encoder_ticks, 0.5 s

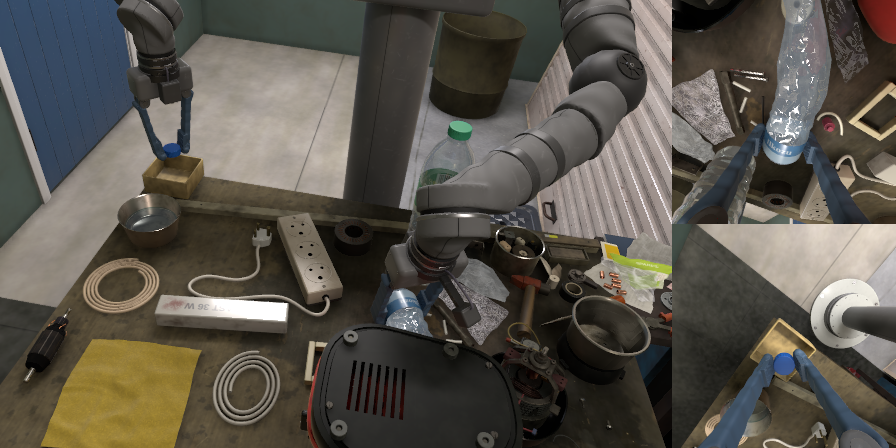R joints 5 87 -41 131 86 -79 -154, 282 -400 82, -2 0 -100, -69 72 2, 29. L joints 61 12 -78 59 108 -103 100, 549 53 28, -23 -9 -97, 40 -92 -1, 56. Camera 1093 -38 648, -76 -3 -65, -12 99 9
2107,3035,1586,3541,3028,1146,301,29,2738,2188,1162,2719,3277,874,3190,56

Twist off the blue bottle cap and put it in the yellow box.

2085,2961,1561,3482,2949,1153,291,19,2738,2189,1162,2720,3277,874,3190,73
